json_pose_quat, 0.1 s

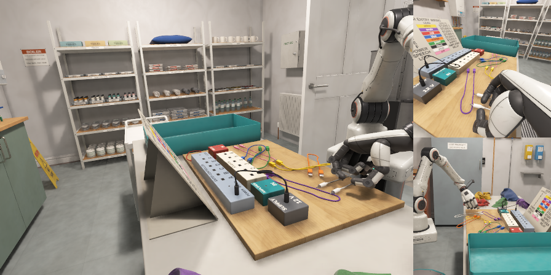R 568 151 54, 50 -11 -86, -17 -99 3, 5, tips 25 47 155, 26 86 157, 9 62 106, -14 57 94, -30 55 85. Base. Camera 1209 407 388, -53 -80 -29, -82 57 -6
{"arm": {"position": [0.568, 0.151, 0.054], "rotation": [0.037, 0.961, -0.077, 0.264], "gripper": 0.005, "thumb": [0.025, 0.047, 0.155], "index": [0.026, 0.086, 0.157], "middle": [0.009, 0.062, 0.106], "ring": [-0.014, 0.057, 0.094], "little": [-0.030, 0.055, 0.085]}, "base": [0.000, 0.000, 0.000]}

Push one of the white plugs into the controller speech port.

{"arm": {"position": [0.570, 0.148, 0.050], "thumb": [0.025, 0.048, 0.155], "index": [0.025, 0.086, 0.157], "little": [-0.030, 0.055, 0.084]}}
